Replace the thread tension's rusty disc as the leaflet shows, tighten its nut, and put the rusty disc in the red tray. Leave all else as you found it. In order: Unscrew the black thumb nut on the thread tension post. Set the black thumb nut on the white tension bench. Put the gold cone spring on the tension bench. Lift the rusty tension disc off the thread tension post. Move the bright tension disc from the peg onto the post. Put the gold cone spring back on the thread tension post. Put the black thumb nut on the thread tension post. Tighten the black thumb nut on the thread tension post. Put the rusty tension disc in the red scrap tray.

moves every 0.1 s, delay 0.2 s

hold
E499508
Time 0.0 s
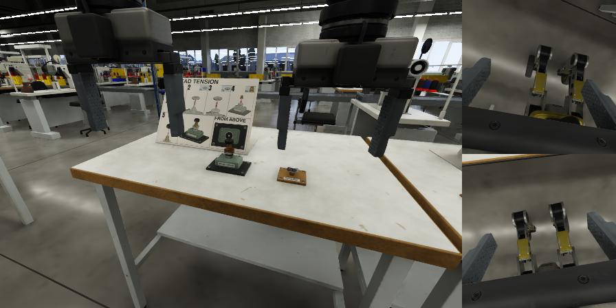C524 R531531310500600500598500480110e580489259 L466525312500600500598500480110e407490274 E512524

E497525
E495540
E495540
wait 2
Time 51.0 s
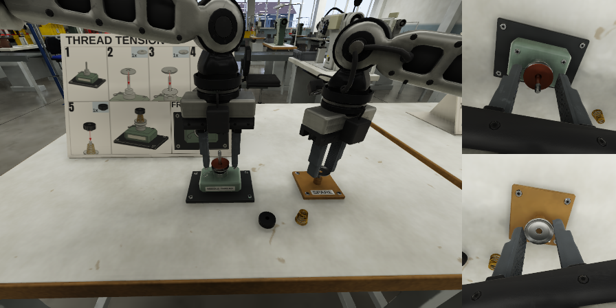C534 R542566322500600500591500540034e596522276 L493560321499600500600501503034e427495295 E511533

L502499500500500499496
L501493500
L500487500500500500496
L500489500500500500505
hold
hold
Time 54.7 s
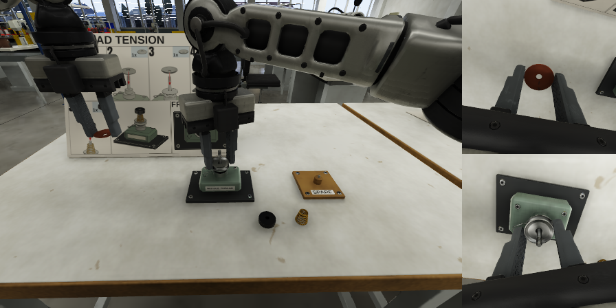C534 R492560321500600500591500540034e555516288 L439547327500600500600500503034e390506276 E511533

R500500500500500500511
hold
hold
hold
hold
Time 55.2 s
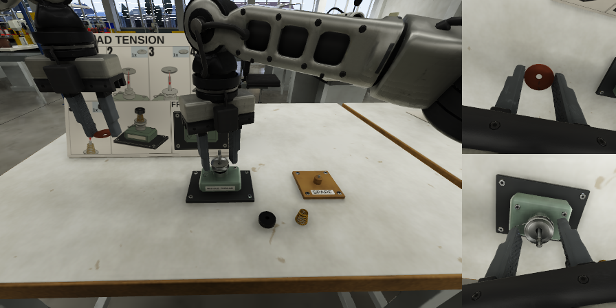C534 R492560321500600500591500540045e555516288 L439547327500600500600500503034e390506276 E511533

R500492500
R500482500
R503475498
R507474496500500500493e504484494
R519482490
R533495481
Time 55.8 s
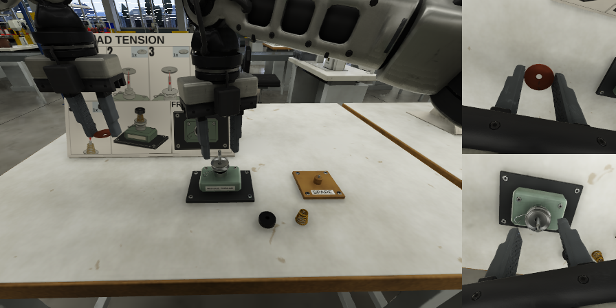C534 R494551320500600500591500540037e556511286 L439548327500600500600500503034e390506276 E511533

R541502476
R542504475
R542506476
R542509476
R536519479e539510484
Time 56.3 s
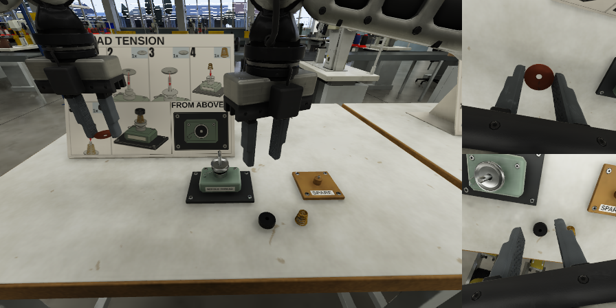C534 R515551309500600500591500540038e580512281 L439548327500600500600500503034e390506276 E511533

R528531484e531514487
R517533490
R508528495
R502518498
R500507500
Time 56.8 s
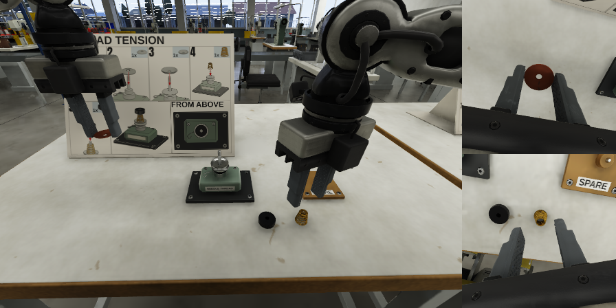C534 R528565301500600500591500540038e595519275 L439547327500600500600500503034e390506276 E511533

hold
hold
R500508500
R500516499
R501517499
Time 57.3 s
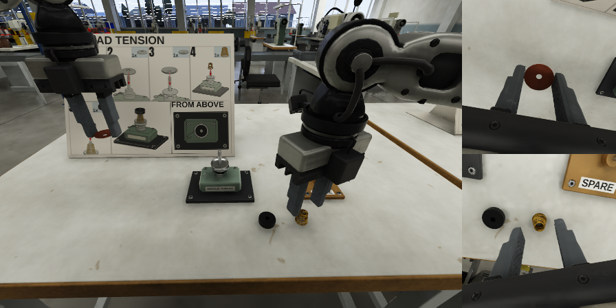C534 R528568301500600500591500540038e595520276 L439548327500600500600500503034e390506276 E511533

R500514500
R500508500
hold
hold
R500500500500500500462
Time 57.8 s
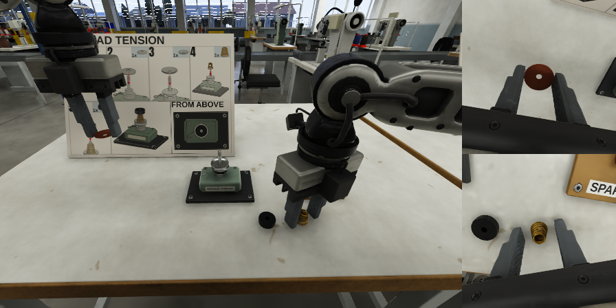C534 R528574301500600500591500540038e596523276 L439548327500600500600500503034e390506276 E511533

hold
hold
hold
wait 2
R500488500
R499475501
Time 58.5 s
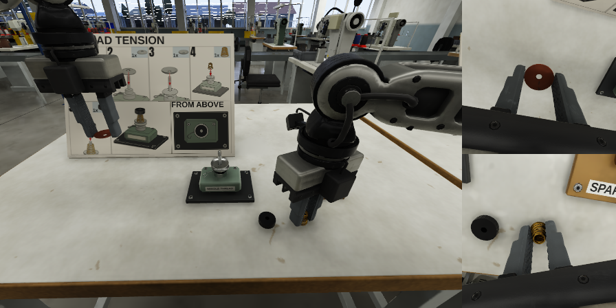C534 R528574301500600500591500540017e596523276 L439548327500600500600500503034e390506276 E511533

R494463503
R487457507e482476503
R476460514e471476508
R466469520e460481514
R459482524e455488516
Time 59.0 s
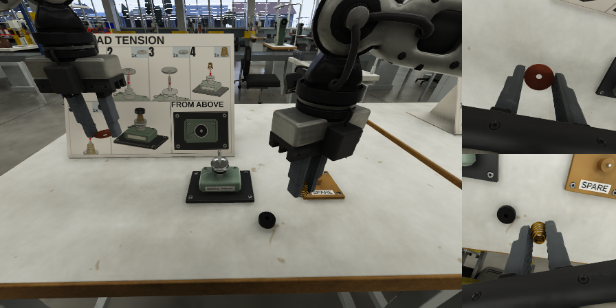C534 R524557303500600500591500540017e591516277 L439547327500600500600500503034e390506276 E511533

R456491526
R455496527
R457498526
R467502520
R478505513
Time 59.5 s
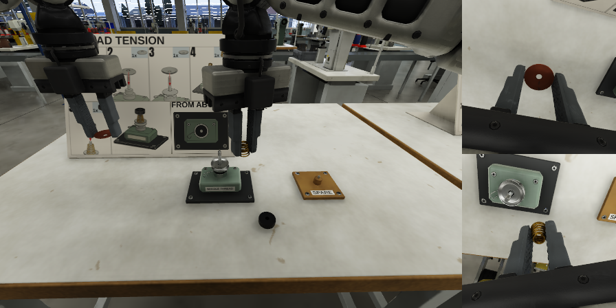C534 R501549317500600499591500540017e566510284 L439548327500600500600500503034e390506276 E511533

R489505507
hold
hold
hold
R501505501
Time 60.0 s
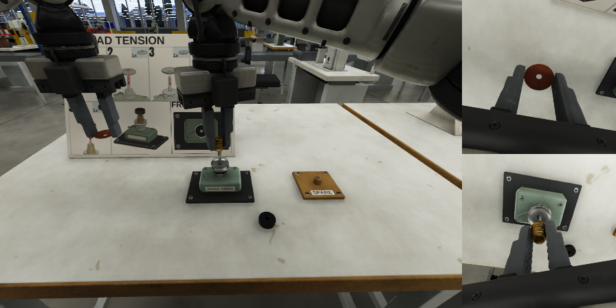C534 R492550321500600500591500540017e553511286 L439548327500600500600500503034e390506276 E511533

R501510501
R501515500
R500517500
R500515500
R501511500
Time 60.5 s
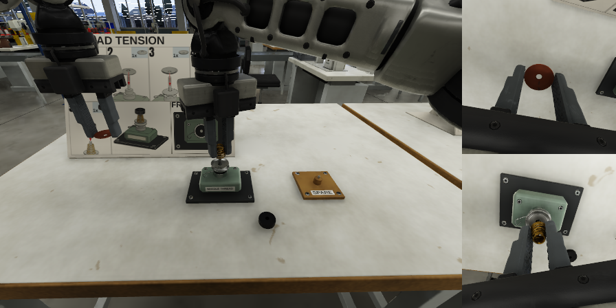C534 R493556322500600500591500540017e555514287 L439548327500600500600500503034e390506276 E511533

hold
R500502500
hold
hold
R500501500500500500516
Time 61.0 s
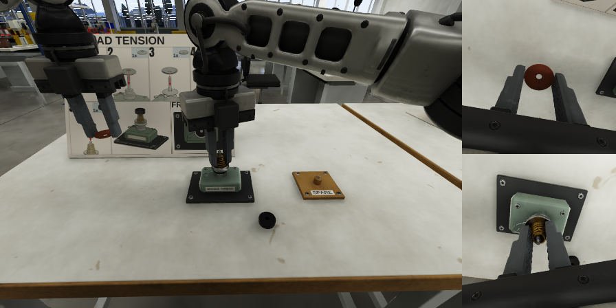C534 R493559322500600500591500540017e555515288 L439548327500600500600500503034e390506276 E511533

hold
R500500500
hold
R500494500
R500484500
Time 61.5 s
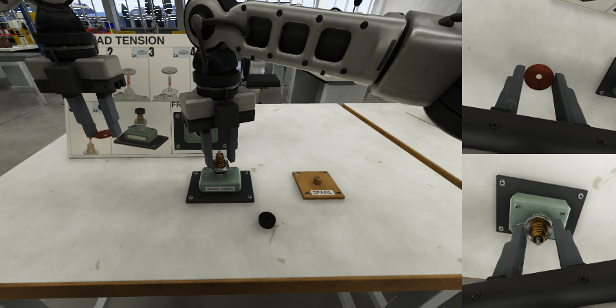C534 R493559322500600500592500540033e555515288 L439548327500600500600500503034e390506276 E511533

R503478497500500500512
R508477491
R516484482
R525496472e535493493
R530506467
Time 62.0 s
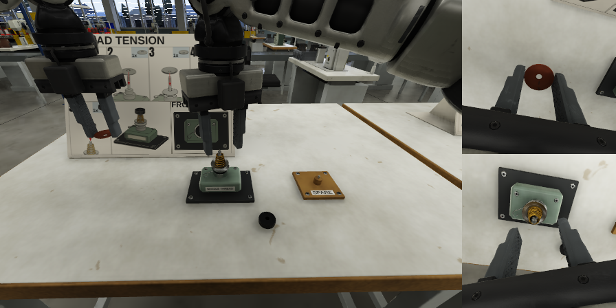C534 R495550319500600500592500540045e556511286 L439548327500600500600500503034e390506276 E511533

R531513466
R527522470
R521532477
R513535485
R506530493
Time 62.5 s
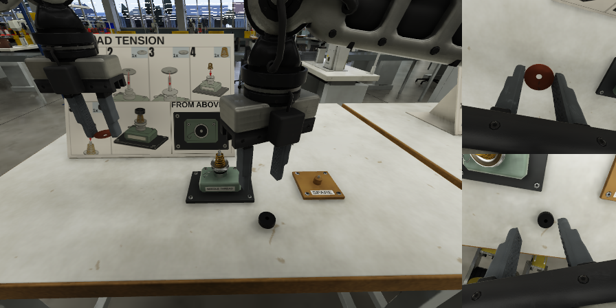C534 R511559301500600501592500540045e580514282 L439548327500600500600500503034e390506276 E511533

R502520498
R500509499
hold
R500500500
hold
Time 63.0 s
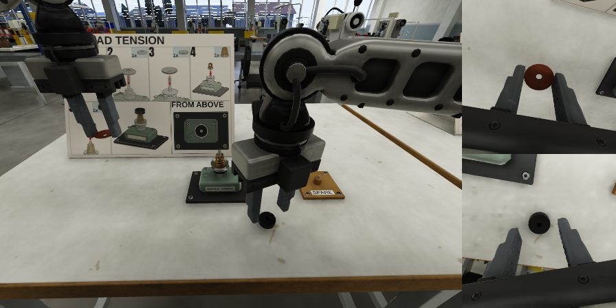C534 R513568299500600500592500540045e583518282 L439548327500600500600500503034e390506276 E511533

R500504500
R500510500e501501500
R500514500
R500513500
R500509500
R500504500
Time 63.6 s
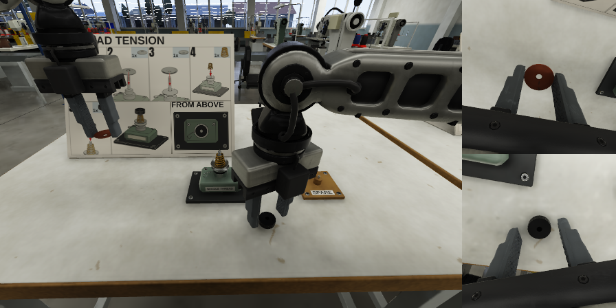C534 R513573299500600500592500540045e583520283 L439548327500600500600500503034e390506276 E511533

hold
hold
R500500500500500500460
R500500500500500500460
R500500500500500500460
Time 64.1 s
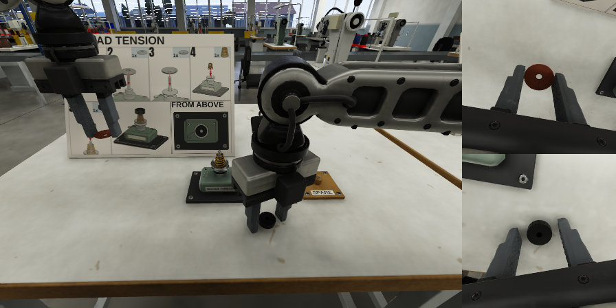C534 R513574299500600500592500540043e583521283 L439548327500600500600500503034e390506276 E511533

R500500500500500500490
R500500500500500500490
R500500500500500500490
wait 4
R500490500
R500480501
R498470502
R495464506
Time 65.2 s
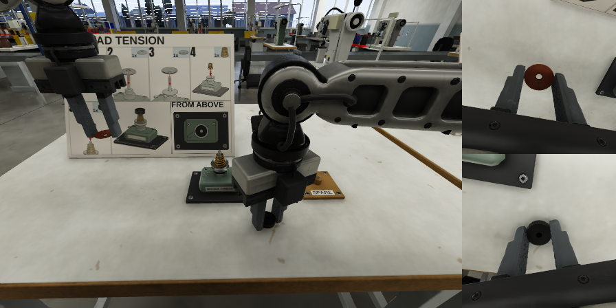C534 R513571299500600500592500540027e583519282 L439548327500600500600500503034e390506276 E511533

R488463512
R482466519
R477475525
R473484529
R472491531
